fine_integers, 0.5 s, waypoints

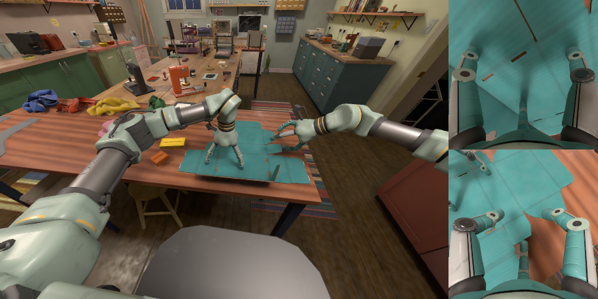R 630 -150 71, 37 64 -67, 59 -72 -36, 74, tips 0 -44 147, 38 22 147, -41 25 147. L 542 66 15, 0 0 -100, 100 -5 0, 142, tips 0 82 147, 71 -41 147, -71 -41 146. Base. Camera 107 9 465, 73 11 -68, 14 -99 0
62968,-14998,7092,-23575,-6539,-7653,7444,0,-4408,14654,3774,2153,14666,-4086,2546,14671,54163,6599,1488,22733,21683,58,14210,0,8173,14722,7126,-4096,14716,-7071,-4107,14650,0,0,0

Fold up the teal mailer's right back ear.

62837,-9293,10043,-23482,-6507,-7626,6762,0,-4342,14575,3805,2164,14670,-3386,1546,14671,54011,6658,710,22848,21623,5,13287,0,7973,14722,6617,-3790,14819,-6686,-4194,14713,6,6,0
